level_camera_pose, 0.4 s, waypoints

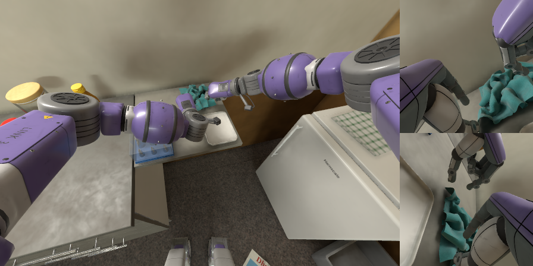R 59 459 521, -14 83 54, -99 -16 -1, 14, tips 15 26 124, 15 68 126, 6 43 75, -10 40 66. L -55 459 465, -14 83 54, 29 55 -78, 16, tips 15 -25 125, 15 -69 125, 6 -43 75, -10 -41 66. Base. Head 0 54. Camera 1411, 0 81 58, 100 0 0
R515615380486583554401484499014t500500500i500500500m500500500r500500500 L486615366486583554529555422016t500500500i500500500m500500500r500500500 B500500500 E500500

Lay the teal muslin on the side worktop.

R516617382478583551404473503014t500499500i500501500r501501500 L486617367486583554530556423016m499500499
